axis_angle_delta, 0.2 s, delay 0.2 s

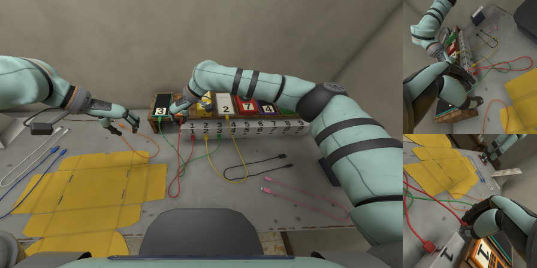R 464 80 143, 4 0 -100, -14 99 0, 7, tips 13 29 105, 20 48 105, 5 48 105. L 366 224 216, 0 0 -100, -33 94 0, 29, tips 13 -19 104, 19 -60 105, 5 -60 106. Base. Head 0 48. Camera 124 1 534, 59 0 -81, 0 -100 0

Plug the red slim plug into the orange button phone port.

right position: 2.2 -0.2 -1.5; rotation: -0.03 -0.70 0.71 3.4; gripper: 0.0; thumb: 0.0 1.5 -0.5; index: -0.2 -0.7 -0.3; middle: 0.0 -0.8 -0.4
left position: 0.0 0.0 0.0; thumb: 0.1 0.0 0.0; index: 0.0 0.0 0.0; middle: 0.0 0.0 0.0
base: 0.0 0.0 0.0
